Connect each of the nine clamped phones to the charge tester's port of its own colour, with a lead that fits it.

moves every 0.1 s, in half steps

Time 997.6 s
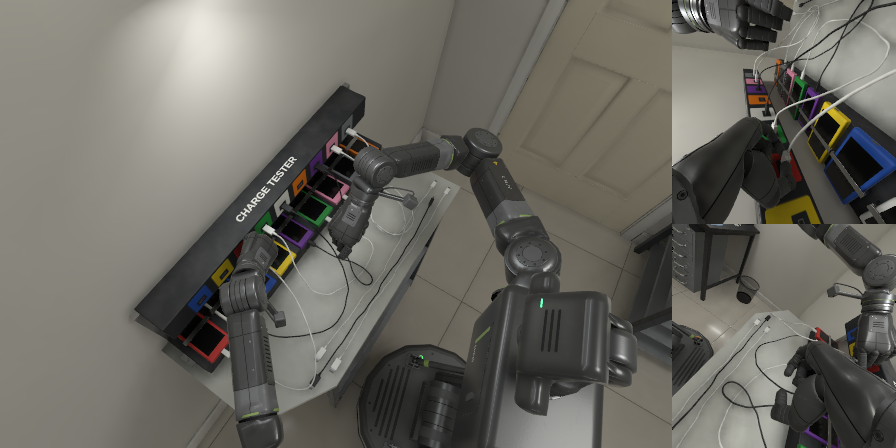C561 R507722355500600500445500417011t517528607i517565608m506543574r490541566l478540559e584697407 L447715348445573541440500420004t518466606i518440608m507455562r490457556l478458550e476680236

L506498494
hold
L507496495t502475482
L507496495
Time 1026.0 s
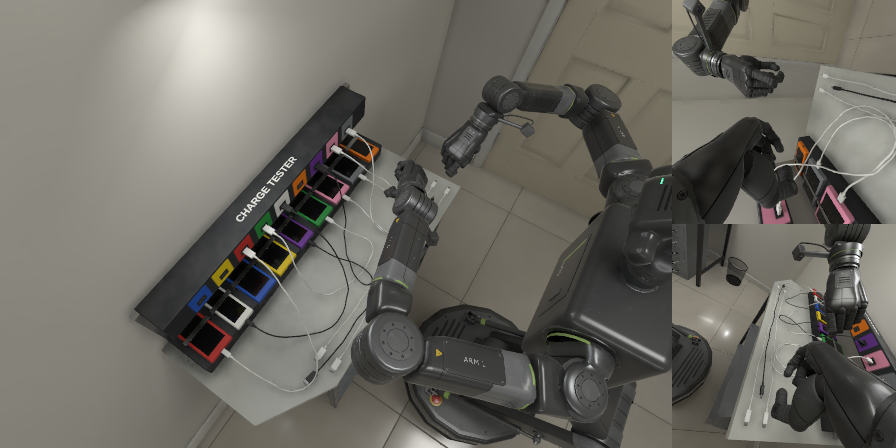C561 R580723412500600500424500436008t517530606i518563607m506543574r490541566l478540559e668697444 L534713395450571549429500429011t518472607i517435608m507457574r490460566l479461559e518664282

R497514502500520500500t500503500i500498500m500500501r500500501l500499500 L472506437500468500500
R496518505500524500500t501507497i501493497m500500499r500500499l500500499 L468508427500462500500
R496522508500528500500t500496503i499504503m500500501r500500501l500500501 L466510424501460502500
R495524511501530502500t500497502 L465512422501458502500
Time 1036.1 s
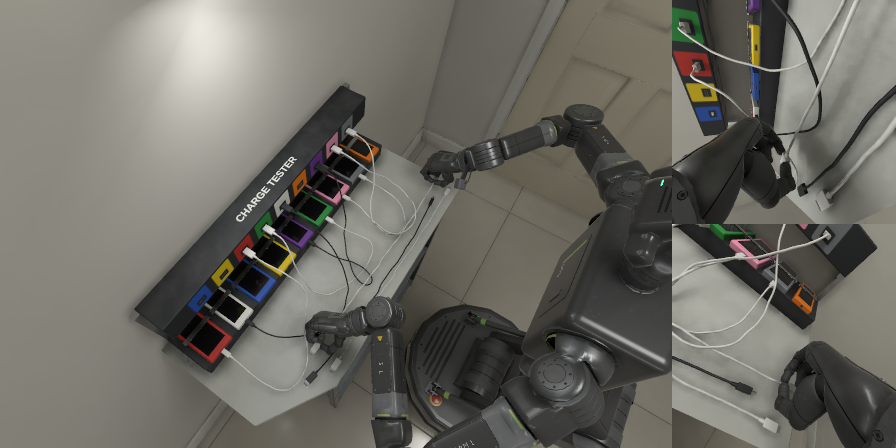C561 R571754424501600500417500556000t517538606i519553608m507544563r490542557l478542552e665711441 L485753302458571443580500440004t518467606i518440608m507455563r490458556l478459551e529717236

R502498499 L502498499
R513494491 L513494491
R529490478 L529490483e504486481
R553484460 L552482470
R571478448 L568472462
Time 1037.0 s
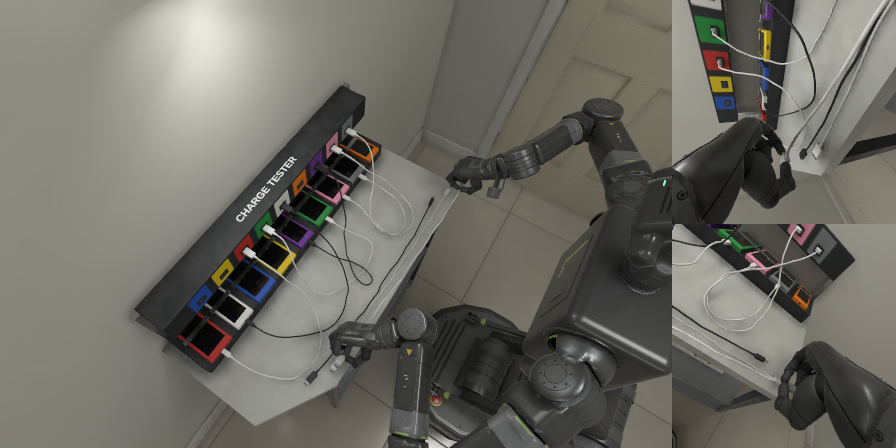C561 R588744412500600501417500556000t517538606i519553608m507545563r490543556l478542551e674705441 L501743292457571444580500440004t518467606i518440608m507455563r490457556l478458551e531711227

R503466498t501509495i502491494 L502468499t501492496
Rt501507497i501493496 Lt500495498i501506497l500500499
Rt500505498i499495497
Rt501505498 L500498500
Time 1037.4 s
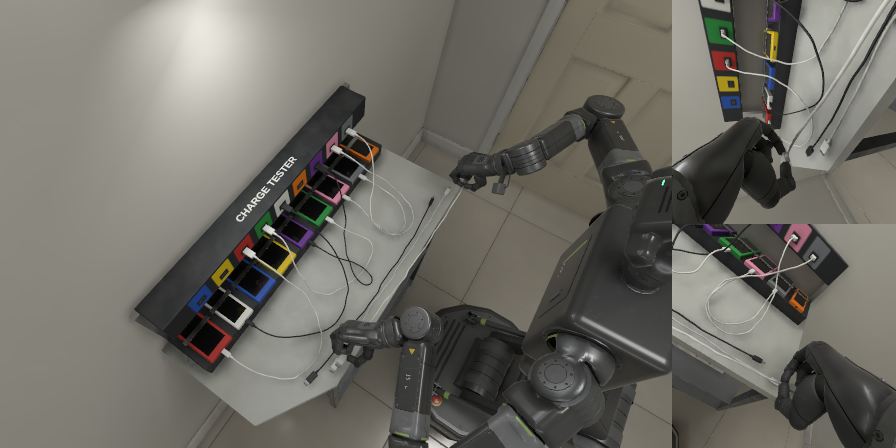C561 R588740411500600501417500556000t517538606i519553609m507545563r490543556l478542551e673704441 L501739292457571444580500440004t518467606i518440608m507455563r490457556l478458551e531710227

hold
Ri501494496 B501501501
B510505509
B523513521
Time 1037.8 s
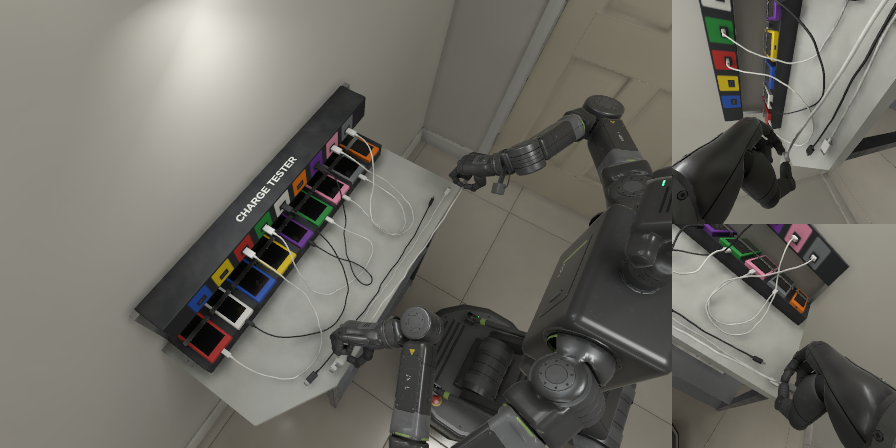C561 R587740411500600500417500556000t517538606i519553609m507545563r490543556l478542551e671704442 L501738291458571443580501441004t518467606i518440608m507455563r490457556l478458550e530710227

B536521532
R484502501 B541526537
B538523534
B527516524
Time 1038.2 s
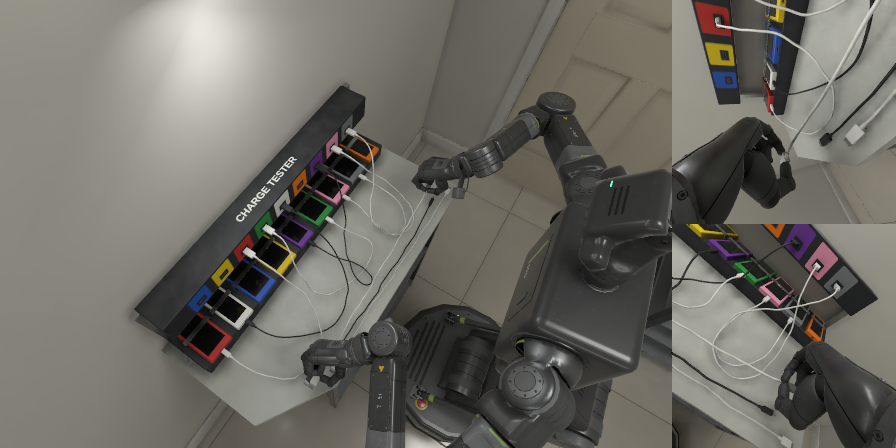C561 R558741407501600500412501548000t517538606i519553609m507545563r490543556l478542551e640704445 L483740279464571439586500449004t518467606i518440608m507455563r490457556l478458550e521710218

B512507510
hold
hold
hold
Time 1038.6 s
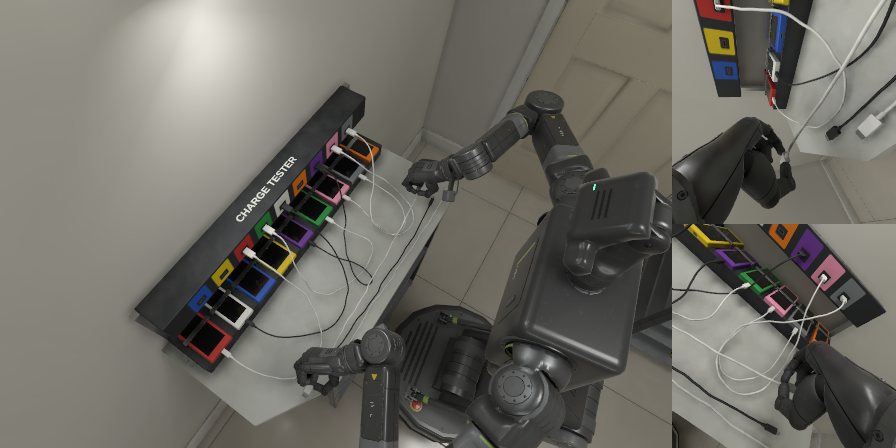C561 R555740405500600501411500546000t517538606i519553609m507545563r490543556l478542551e636703446 L483738277464571439587501450004t518467606i518440608m507455563r490457556l478458550e519710216

hold
hold
hold
hold
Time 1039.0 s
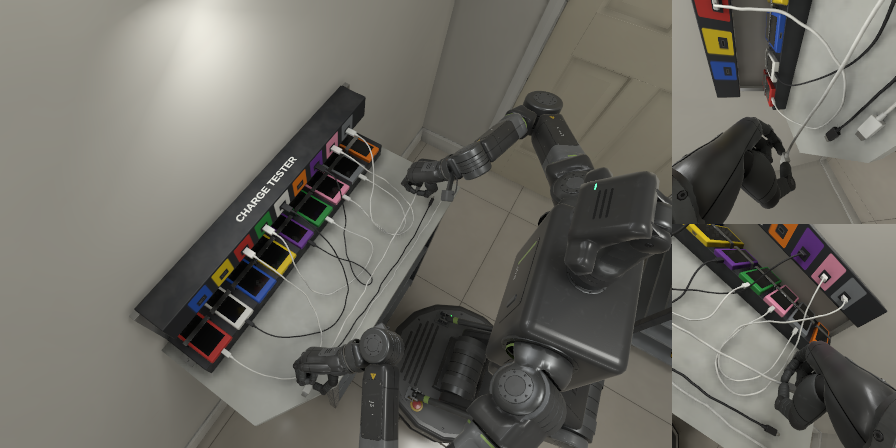C561 R554740406501600500411500546000t517538606i519553609m507545563r490543556l478542551e635704446 L482739277465571439587500450004t518467606i518440608m507455563r490457556l478458550e520710216

hold
hold
hold
hold
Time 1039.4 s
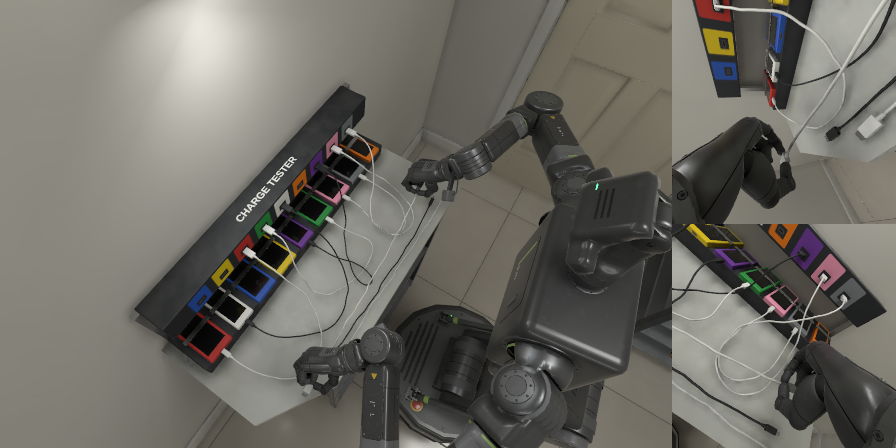C561 R554740406500600500411500546000t517538606i519553609m507545563r490543556l478542551e635704446 L482739277465571439587500450004t518467606i518440608m507455563r490457556l478458550e520710216

R493498490498496501500 L497496504500506500500
R485496479496490502500 L497492508500514500500
R475492463494482501500 L496488515500526500500
R469490455494476501500 L495486521500532500500
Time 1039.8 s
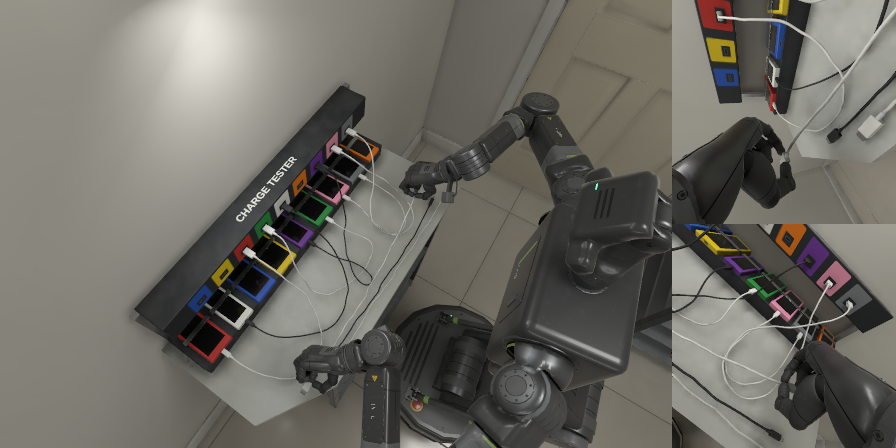C561 R552740402500600498409501541000t517538606i519553609m507545563r490543556l478542551e632705446 L481738279460571442582500443004t518467606i518440608m507455563r490457556l478458550e520708214

R462490443492472502500 L491484522500538500500
R457490437491470505500 L491484522500540500500
R454490431489468505500 L491482522500542500500
R452490432488466504500 L492482524500542500500t500493497i501507496
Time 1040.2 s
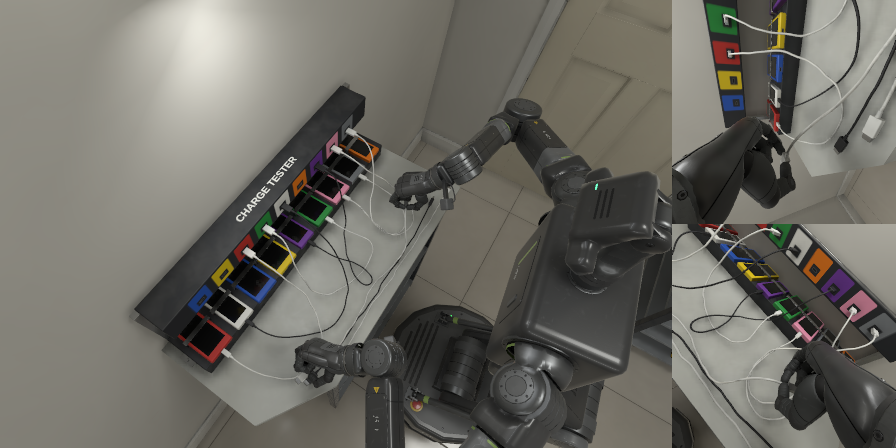C561 R544738390499600493403501523000t517538606i519553609m507545563r490543556l478542551e622709444 L479735283446570453565500424004t518467606i518440608m507455563r490457556l478458550e524703209

R451492430488466504500 L490482525500542500500t501492496i502508495
R451492430490466503500 L490482525500542500500t501491496i502509495
R451494430490468503500e434512480 L489482523500542500500t501490495i502510494
R451494429488466504500 L489482523500542500500t501489495i502511494
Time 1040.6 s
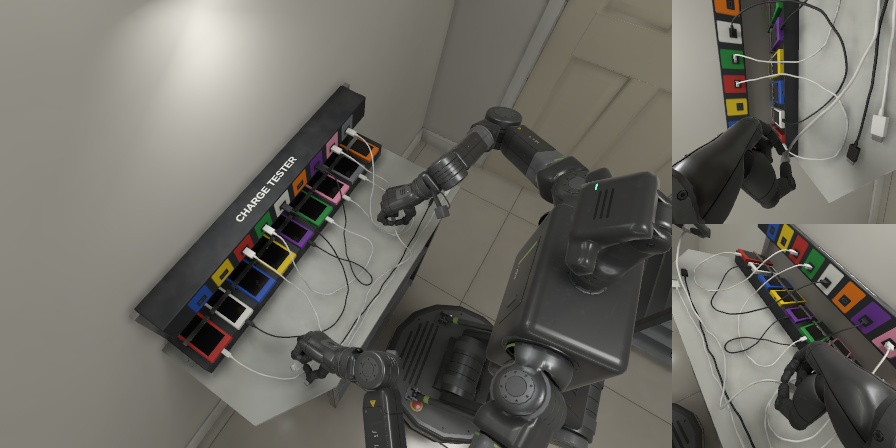C561 R534737377500599486400500501000t517538606i519553609m507545563r490543556l478542551e609713441 L477732289436570469542499409004t518467606i518440608m507455563r490457556l478458550e528697204

R451494429489468505500 L488482524500542500500
R451494429489468505500 L488482526500542500500
R451492430488468504500 L487480527500542500500
R451492429488466504500 L487480527500542500500
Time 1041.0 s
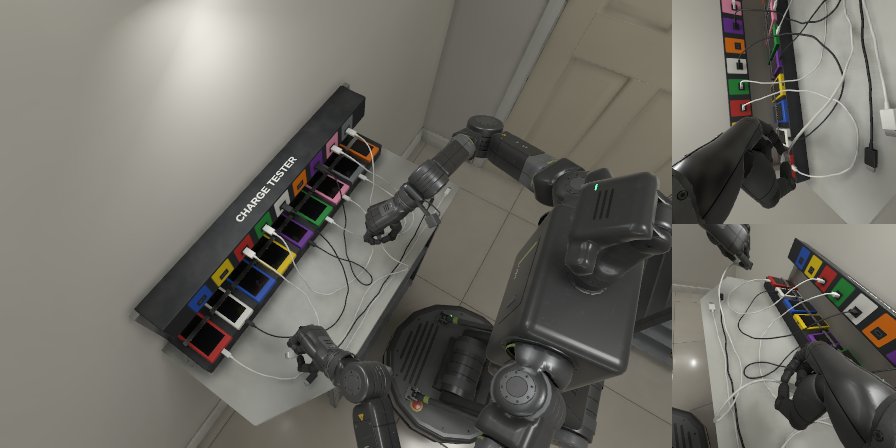C561 R525736363501598479402497479000t517538606i519553609m507545563r490543556l478542551e597715435 L474729294430570487516499401004t518467606i519440608m507455563r490457556l478458550e531693201

R451494429488466504500 L483480529500542500500
R451496429491468505500 L481480530500542500500
R449496434491468505500t501506497 L479480533500542500500
R445496436489468505500 L475478535500542500500
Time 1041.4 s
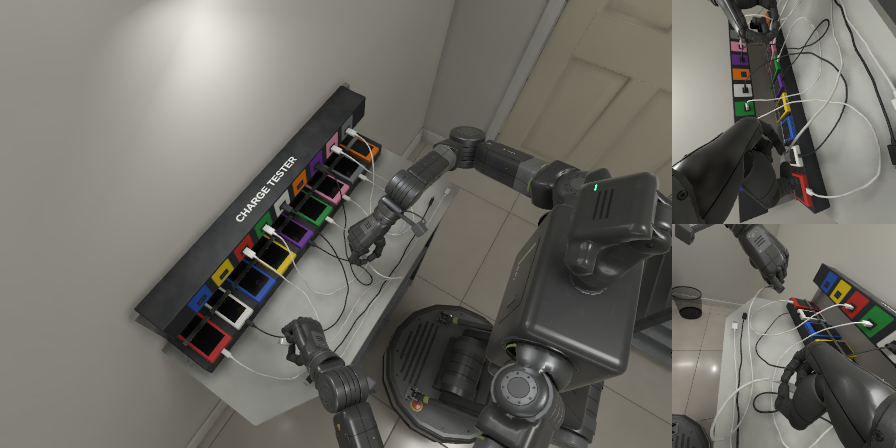C561 R515735349505596474409493459000t517538606i519553609m507545563r490543556l478542551e585717427 L470726300429570507489498401004t518467606i519440608m507455563r490457556l478458550e530693202

R437504447488468504500 L471478539500542500500
R427514458488468504500i501493496 L464474545500542500500
R420526489490474503500t501508496i502492495 L454474555500540500500
R417534513493480504500i502491494 L443472565500540500500t501490496i501510495e433528576
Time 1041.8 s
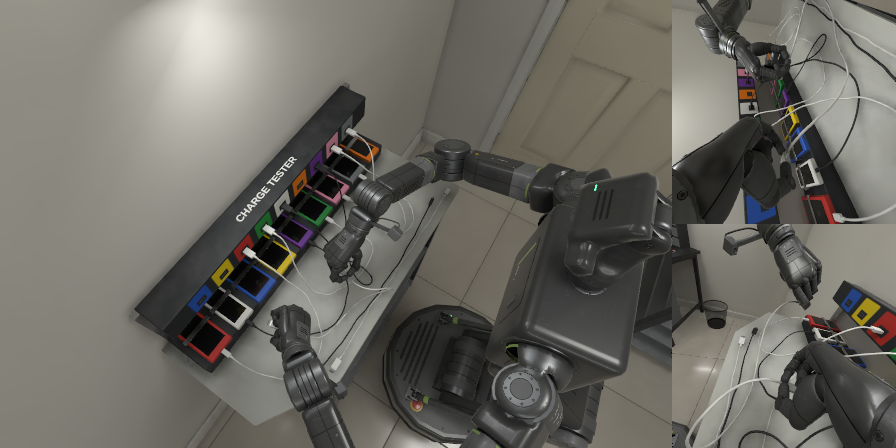C561 R502737340509595469420488442000t517538606i519553609m507545563r490543556l478542551e575718417 L463721308434571525463499407004t518467606i519440608m507455562r490457556l478458550e522697209

R420540532495486503500t501510495i502490494 L431472575500536500500t501492496i501509495e427524595
R421540533495486503500t502511494i501489492 L423470579499530503500t500495498i500506497m500499500
R427532519495482503500 L423474575499522503500
R438524502496480504500 L427480564499516503500
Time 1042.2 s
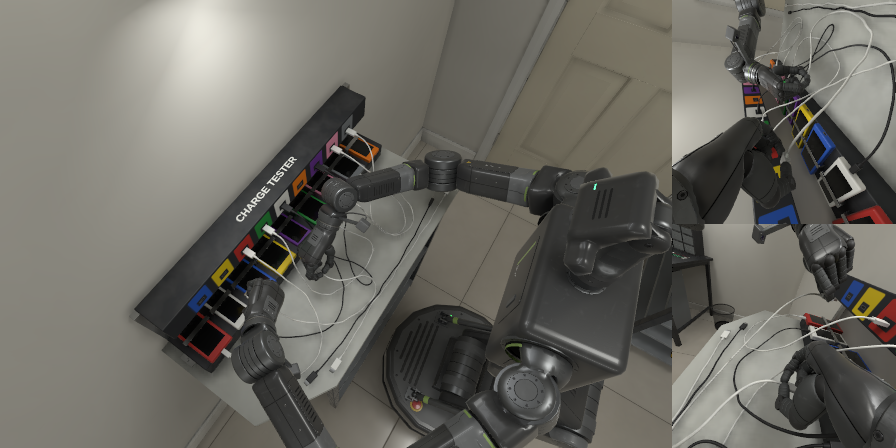C561 R486745346512593466426485434000t517539606i519553609m507545563r490543556l478542551e568718408 L449717323440570538445498416004t518467607i518440608m507455562r490457556l478458550e508701228

R456512489496482504500 L441488548t500494497
R471506488497488504500 L458494532t500495497
R487500493498494501500 L479496517t500494497
Lt500495497
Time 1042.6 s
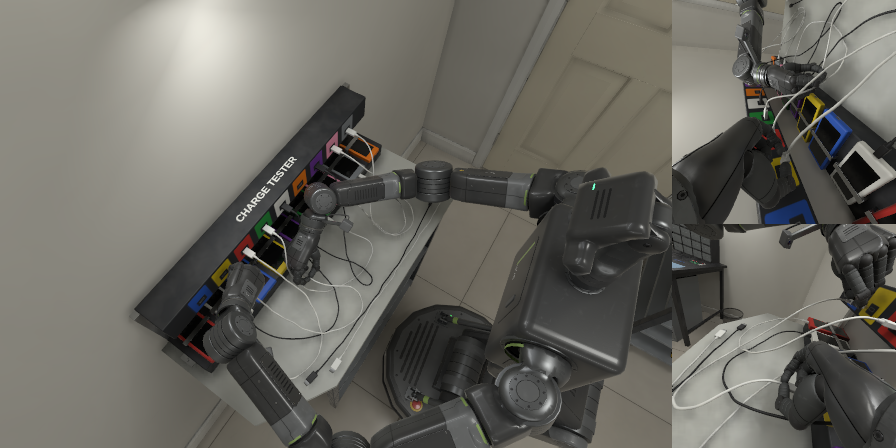C561 R480747344514593465433483428000t517538606i519553609m507545563r490543556l478542551e561716399 L440716330442570540442498419005t518467606i518440608m507454562r490457556l478458550e503701241

hold
L503498501500500500500
R503498501 Lt500495498
hold
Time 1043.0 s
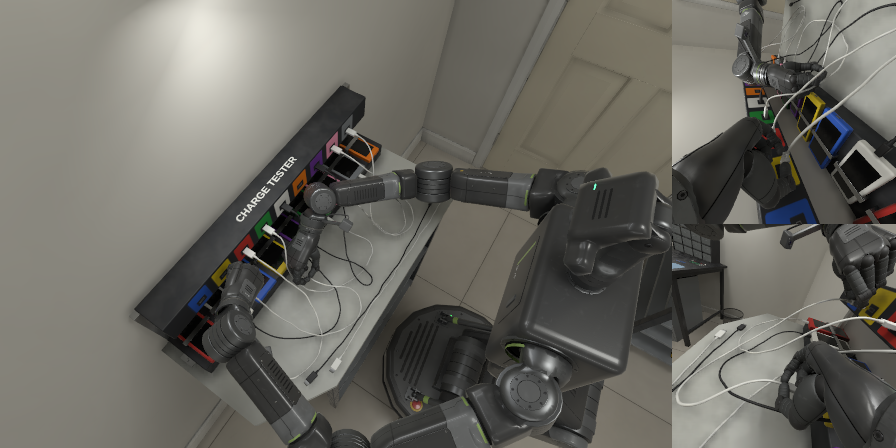C561 R479747343514593465433483428000t517538606i519553609m507545563r490543556l478542551e561716399 L440716331441570540442498419005t518467606i518440608m507454562r490457556l478458550e503701241

hold
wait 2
R505496502 L505496502
hold
hold
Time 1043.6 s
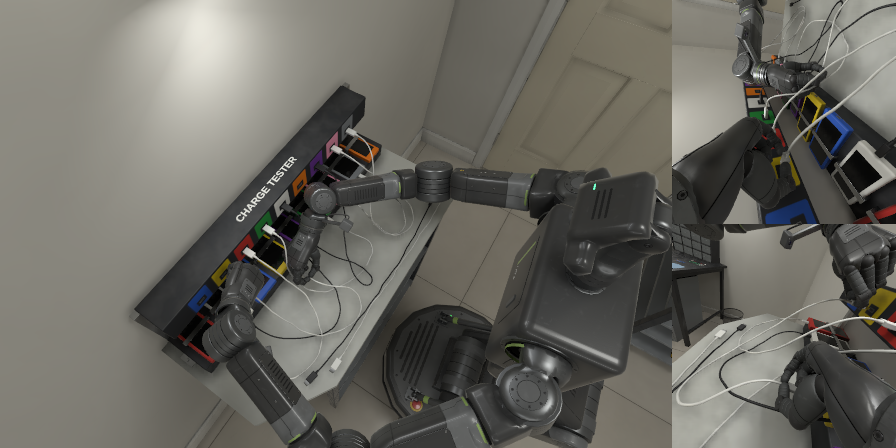C561 R480747344514593465433483428000t517538606i519553609m507545563r490543556l478542551e562716400 L440715331441570540442498419005t518467606i518440608m507454562r490457556l478458550e503701241

hold
R496500504504498507500 L501498502499500498500
R489504510506496512500
R482506513511494517500 L499498503500500496500
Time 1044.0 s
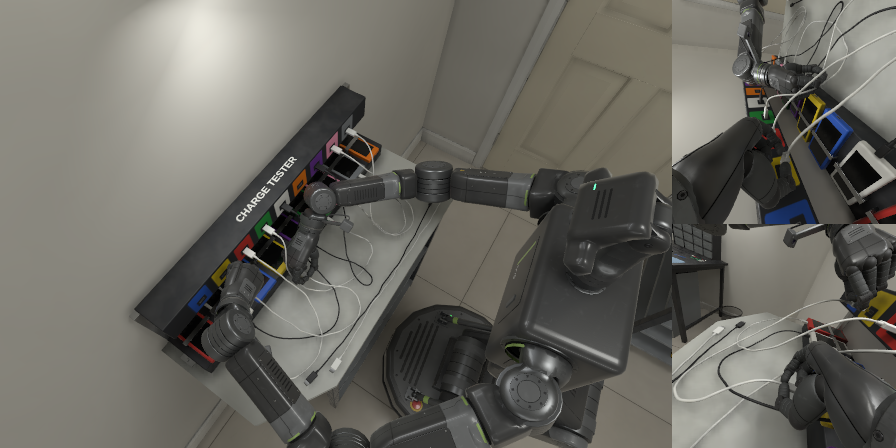C561 R478748345510594468435481426000t517538606i519553609m507545563r490543556l478542551e562716399 L440716331442571540442498419005t518467606i518440608m507454562r490457556l478458550e503701241

R480506514512494519500
R484504513512494519500 L499496503500500496500
R488502511507496514500 L501496502
R492500511505498509500 L497496504
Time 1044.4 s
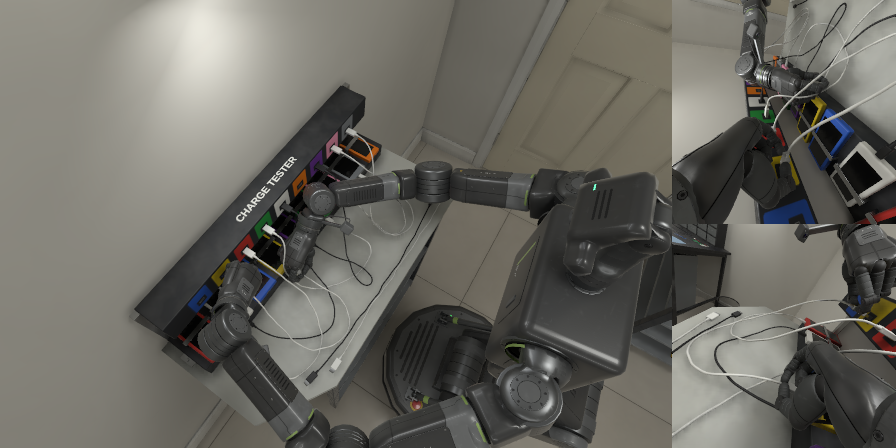C561 R474749347500597474439480423000t517538606i519553609m507545563r490543556l478542551e561716399 L439716331444572540442500419005t518467606i518440608m507454562r490457556l478458550e502700243

R493498508 L496498504
R493496508 L495498507
R493494508 L495498507
hold
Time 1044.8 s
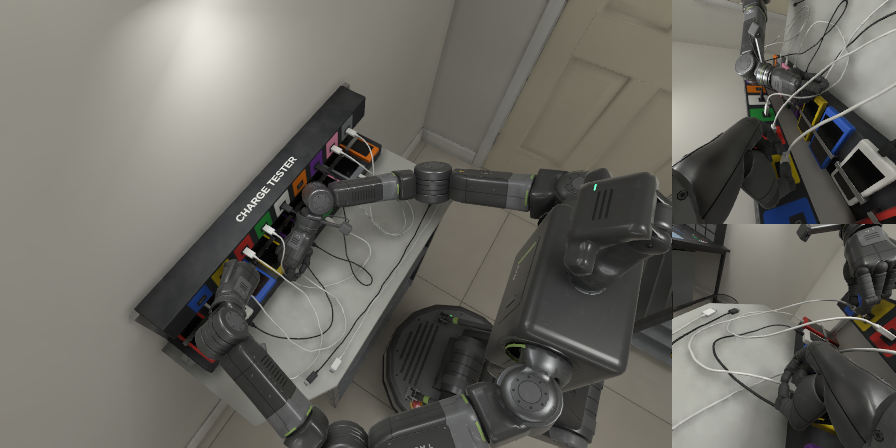C561 R473750348498597475439479423000t517538606i519553609m507545563r490543556l478542551e561715398 L438716332444572540442500419005t518467606i518440608m507454562r490457556l478458550e502700244

hold
hold
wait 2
L501498502
hold
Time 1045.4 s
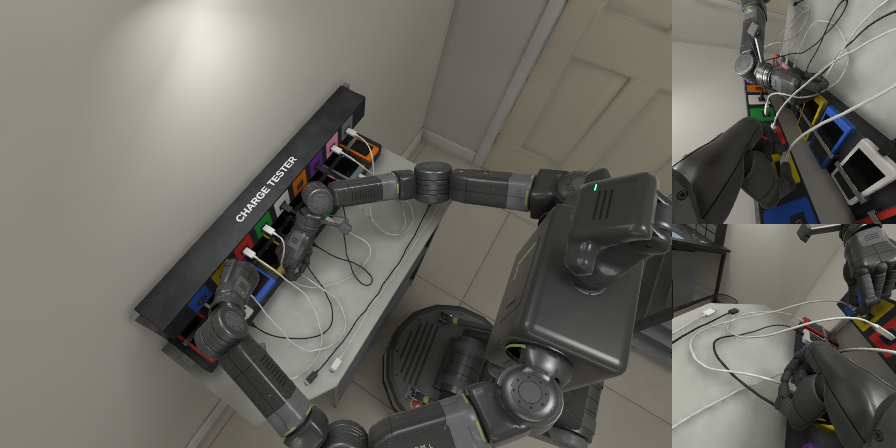C561 R473749348499597475440479423000t517538606i519553609m507545563r490543556l478542551e560715398 L437716332444572540442500419005t518467606i518440608m507454562r490457556l478458550e502700245

L502498504
hold
hold
R500496504t503518489i504483487m500500501r500500501 L501498502t500491496i502509495m500501501l501500501
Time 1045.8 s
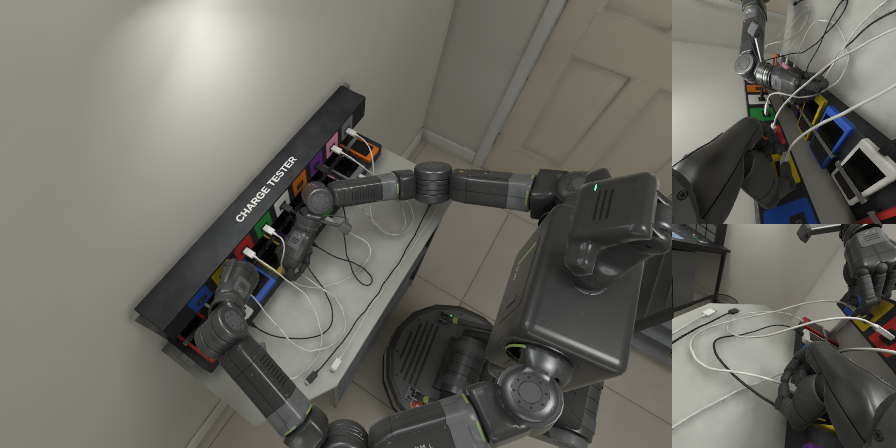C561 R473749348499597475440479423000t517538606i519553609m507545563r490543556l478542551e560715398 L437716332444572540442500419005t518467606i518440608m507454562r490457556l478458550e502700245

R498496505499502498500t505526481i506476479 Lt501487494i503513493r500500501
Rt505526480i507476478 L499498503t501486493i503514492
Rt505526479i506475477 Li502513492r500500499
R499496507500502500500t505527479m500500499r500500499 L500498504500502500500m500499499r500500499
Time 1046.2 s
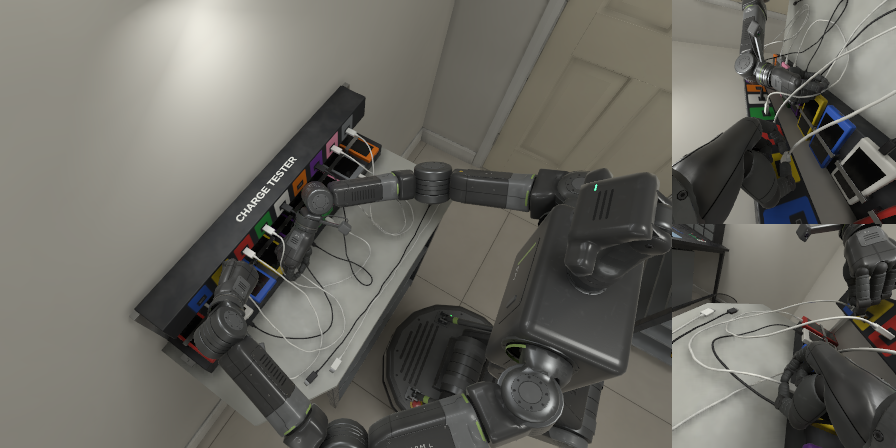C561 R472749348499597475439480424000t517539606i519553609m507545564r490543557l478542551e560715398 L437716332444572540442500419003t518467606i522441608m507455563r490457557l478458551e502700245

R497494508500504500500 L500498504t501485492i499513491
R497494508500504500500 L497498504500502500500t502483491i501516490
R496494509500504500500 L496500506t503480488i502519487
L496500504500502500500t503477486i504521485
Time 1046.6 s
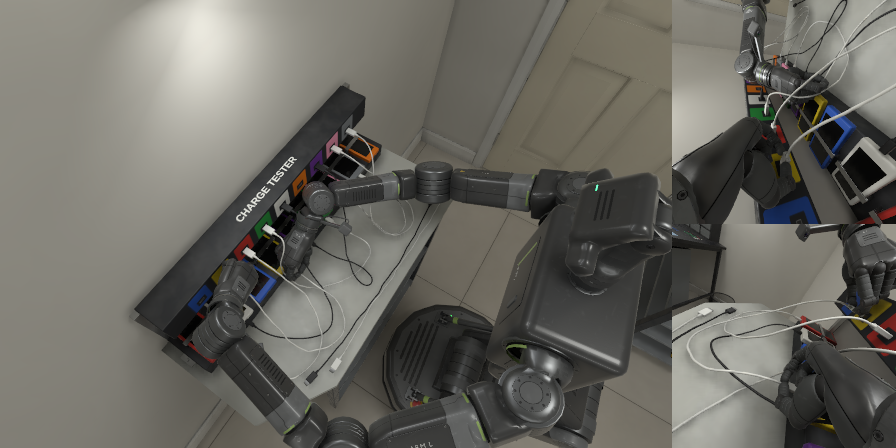C561 R472749348498597476437480425000t517539607i519553609m507545563r490543556l478542551e561715398 L437716332445572541441500419004t518467606i518440608m507454562r490457556l478459551e501700246

R496496511500504500500 L496500504500502500500t502475483i505523483
R495496512 L496500504500502500500t503473481i506525481
L494502505500502500500
L492502506
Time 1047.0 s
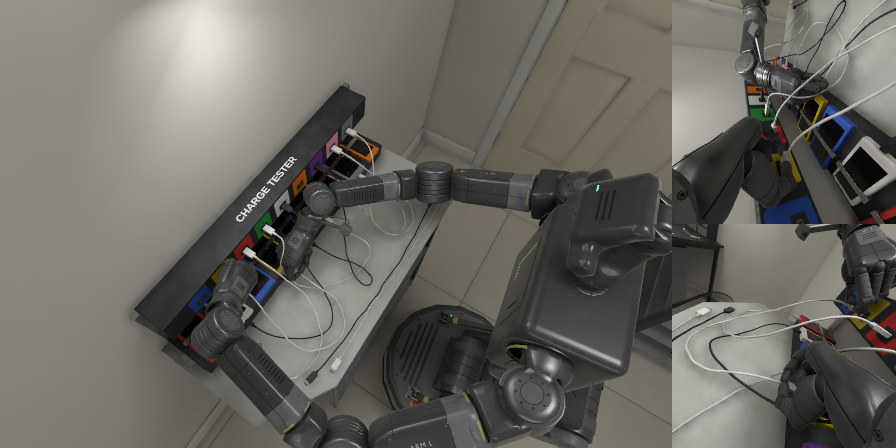C561 R472749348497597476437480425000t517540607i519553609m507545563r490543556l478542551e561715399 L437716332445572542440500420004t519466606i518440608m507454562r490457556l478459551e501700247

R493494513 L492502506498502501500
L490502507
hold
L490504507500500500500
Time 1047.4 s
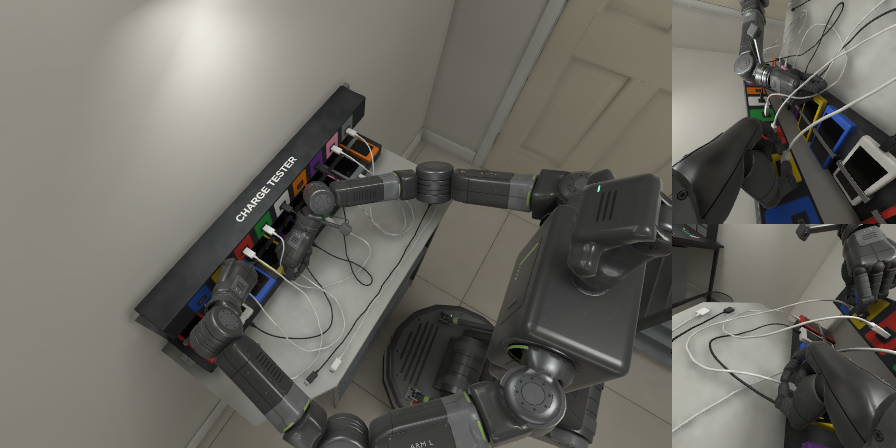C561 R472749348497597476437480425000t517540607i519553609m507545563r490543556l478542551e561715398 L437716332445572542439500421004t519466606i518440608m507454562r490457556l478459551e501700248

hold
hold
hold
L490502507500502500500
hold
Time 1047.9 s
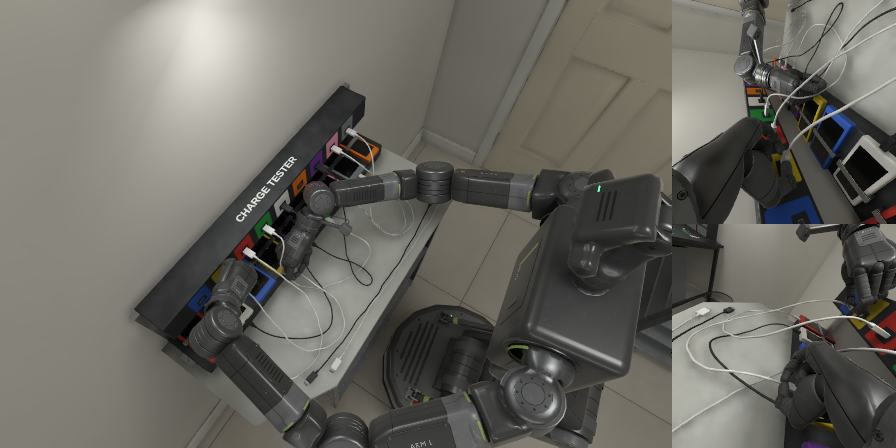C561 R472749348497597476437480425000t517540607i519553609m507545563r490543556l478542551e561715398 L437716332446572543438500422004t519466606i518440608m507454562r490457556l478459551e501700248

L488504506500502500500
L488504506500502500500
hold
L488504508t501474482
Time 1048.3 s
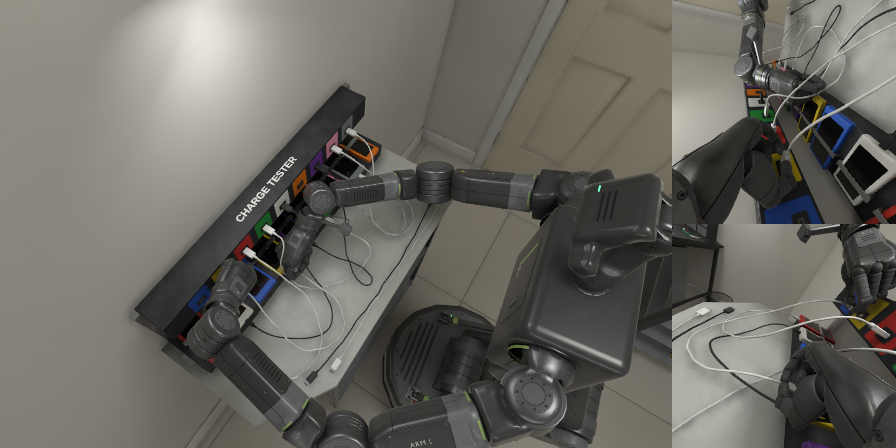C561 R472749348497597476436480426000t517540607i519553609m507545563r490543556l478542551e561715398 L436716332446572543437500422004t519466606i518440608m507454562r490457556l478459551e501700249

hold
hold
R491496513493500504500
R492496515488500508500 L489504510500498500500
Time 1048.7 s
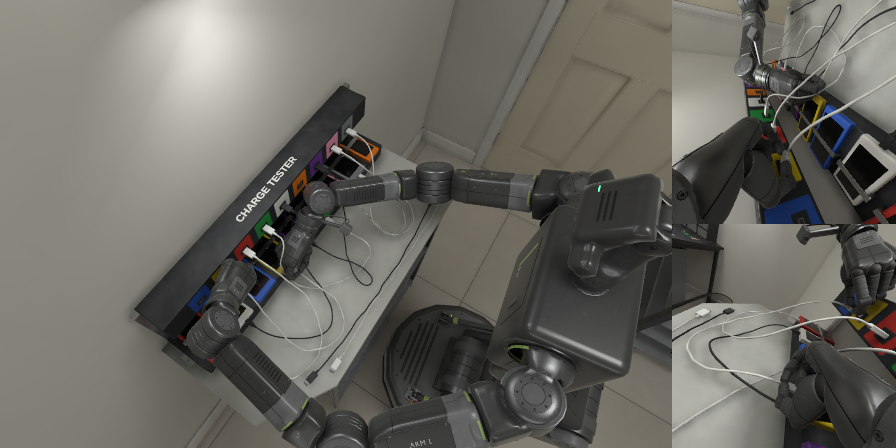C561 R472749348496596474437477426000t517540607i519553609m507545563r490543556l478542551e561715398 L436716333446572543437500422004t519466606i518440608m507454562r490457556l478459551e501700249

R490498516487502509500 L490504512
hold
R489498514504502496500 L490504512500498500500
R488498513518500487500
